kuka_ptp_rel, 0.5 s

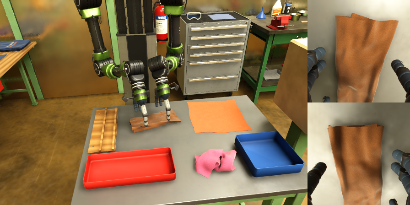R joints -39 5 109 -11 -76 -163, 453 55 904, -2 0 -100, -93 -36 2, 108, tips 0 -63 146, 12 62 147, -12 62 147. L joints -18 -13 127 -24 -82 -144, 409 161 904, -1 -1 -100, 93 37 -1, 109, tips 0 64 146, 12 -62 147, -12 -62 147. Torso joints 658. Base. Camera 1353 162 1560, -84 -4 -54, -3 100 -4

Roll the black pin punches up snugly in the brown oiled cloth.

R: PTP_REL {A1 -0.17, A2 -0.66, A3 -2.06, A4 -0.54, A5 2.98, A6 0.67}
R: GRIP(105.2)
R: SET_thumb({thumb_x 0.0, thumb_y 1.3, thumb_z 0.0})
R: SET_index({index_x 0.0, index_y -1.7, index_z 0.1})
R: SET_middle({middle_x 0.0, middle_y -1.2, middle_z 0.1})
L: PTP_REL {A1 -0.48, A2 -0.93, A3 -2.00, A4 -1.02, A5 2.83, A6 1.55}
L: GRIP(108.8)
L: SET_thumb({thumb_x 0.0, thumb_y 0.9, thumb_z 0.0})
L: SET_index({index_x 0.0, index_y -0.8, index_z 0.1})
L: SET_middle({middle_x 0.0, middle_y -0.8, middle_z 0.1})
